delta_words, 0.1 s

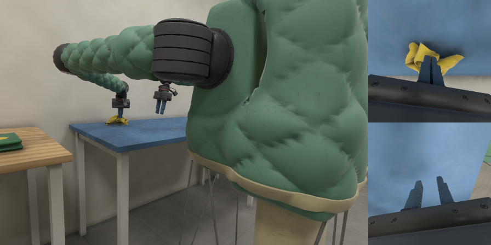R -141 118 1232, -15 98 -15, 75 1 -66, 30. L -426 172 1397, -16 90 40, -94 -1 -35, 2. Base. Camera 1040, 1 14 99, 100 -4 0

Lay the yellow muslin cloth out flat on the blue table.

R right 0 L right 1 up 31 near 13 tipnear 3 cw 2 close 1 B500500500
